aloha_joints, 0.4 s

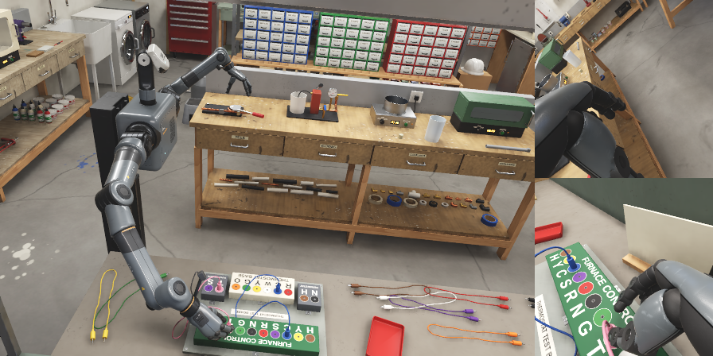R joints 6 87 -53 56 5 28 150, 494 -685 92, 40 51 -76, 65 -74 -16, 9, tips 17 29 123, 25 64 125, 6 44 75, -13 40 67. L joints -30 64 65 106 86 -92 -12, 333 635 360, 0 0 -100, -100 0 0, 96, tips 17 13 122, 29 -106 123, 6 -107 125, -18 -107 121. Torso joints 757. Base. Camera 611 -1538 1185, -3 85 -53, 99 8 8
[-0.524, 1.125, 1.140, 1.856, 1.506, -1.599, -0.217, 1.00, 0.017, 0.013, 0.122, 0.029, -0.106, 0.123, 0.006, -0.107, 0.125, -0.018, -0.107, 0.121, 0.112, 1.523, -0.924, 0.979, 0.092, 0.496, 2.617, 0.09, 0.017, 0.029, 0.123, 0.025, 0.064, 0.125, 0.006, 0.044, 0.075, -0.013, 0.040, 0.067, 0.757, 0.000, 0.000, 0.000]

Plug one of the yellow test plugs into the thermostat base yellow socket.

[-0.523, 1.127, 1.137, 1.857, 1.505, -1.597, -0.213, 1.00, 0.017, 0.013, 0.122, 0.029, -0.106, 0.123, 0.006, -0.107, 0.125, -0.018, -0.107, 0.121, -0.386, 1.709, -0.511, 1.242, 0.386, 0.401, 2.270, 0.09, 0.017, 0.029, 0.123, 0.025, 0.064, 0.125, 0.006, 0.044, 0.074, -0.013, 0.040, 0.066, 0.757, 0.000, 0.000, 0.000]
